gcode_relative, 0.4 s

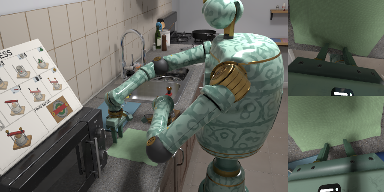R 517 19 16, 0 0 -100, 20 98 0, 45. L 289 64 19, 1 -1 -100, -19 -98 1, 46. Base. Camera 128 1126 726, 20 -90 -39, -98 -21 -4

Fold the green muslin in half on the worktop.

T1 G91 G1 X0.1 Y-0.3 Z-6.9
T2 G91 G1 X-0.4 Y0.1 Z-5.6
